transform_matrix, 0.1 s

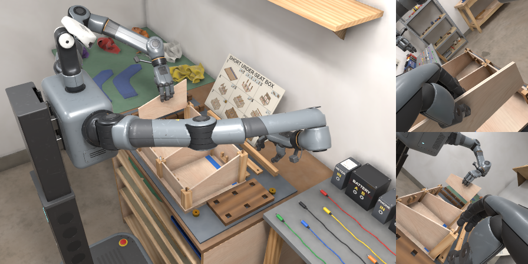R 546 -447 300, -5 31 -95, -17 93 31, 46, tips 17 16 123, 26 78 125, 6 78 125, -13 40 66. L 429 102 262, 0 -7 -100, 15 99 -7, 0, tips 17 -39 123, 24 -56 125, 6 -54 124, -13 -51 121. Base. Camera -204 -1165 1196, 42 66 -62, 84 -54 1
right matrix: -0.985 -0.168 -0.045 0.546 -0.174 0.935 0.310 -0.447 -0.010 0.313 -0.950 0.300; gripper: 0.046; thumb: 0.017 0.016 0.123; index: 0.026 0.078 0.125; middle: 0.006 0.078 0.125; ring: -0.013 0.040 0.066
left matrix: -0.988 0.151 -0.001 0.429 0.151 0.986 -0.068 0.102 -0.010 -0.067 -0.998 0.262; gripper: 0.000; thumb: 0.017 -0.039 0.123; index: 0.024 -0.056 0.125; middle: 0.006 -0.054 0.124; ring: -0.013 -0.051 0.121
base: 0.000 0.000 0.000

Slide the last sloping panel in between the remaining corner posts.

right matrix: -0.985 -0.168 -0.045 0.545 -0.174 0.935 0.310 -0.447 -0.010 0.313 -0.950 0.301; index: 0.027 0.078 0.125; ring: -0.013 0.040 0.067
left matrix: -0.989 0.151 0.000 0.429 0.151 0.986 -0.068 0.102 -0.010 -0.067 -0.998 0.262; thumb: 0.022 -0.068 0.108; index: 0.022 -0.036 0.116; middle: 0.006 -0.047 0.121; ring: -0.012 -0.044 0.118
